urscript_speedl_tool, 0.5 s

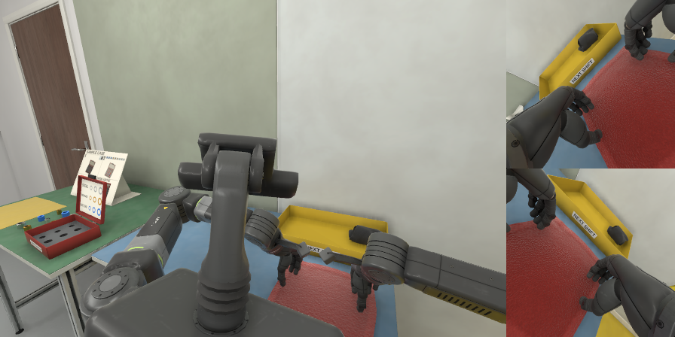R 248 476 472, 0 100 0, 27 0 96, 40, tips 15 20 124, 21 75 125, 4 75 125, -12 77 122, -28 79 109. L 87 477 557, -1 100 0, -64 0 -77, 44, tips 15 -17 124, 21 -76 125, 4 -77 125, -13 -77 122, -27 -79 110. Base. Camera 523, -1 27 96, 100 3 0

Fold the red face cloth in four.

speedl(in_tool([-0.001, -0.002, 0.061, 0.00, 0.00, 0.00]), a=5) # right
rq_move(139) # right
set_thumb([0.000, 0.000, 0.000]) # right
set_index([0.000, 0.000, 0.000]) # right
set_middle([0.000, 0.000, 0.000]) # right
set_ring([0.000, 0.000, 0.000]) # right
set_little([0.000, 0.000, 0.000]) # right
speedl(in_tool([0.001, 0.001, 0.061, 0.00, 0.00, 0.00]), a=5) # left
rq_move(139) # left
set_thumb([0.000, 0.000, 0.000]) # left
set_index([0.000, 0.000, 0.000]) # left
set_middle([0.000, 0.000, 0.000]) # left
set_ring([0.000, 0.000, 0.000]) # left
set_little([0.000, 0.000, 0.000]) # left
set_base([0.000, 0.000, 0.000])
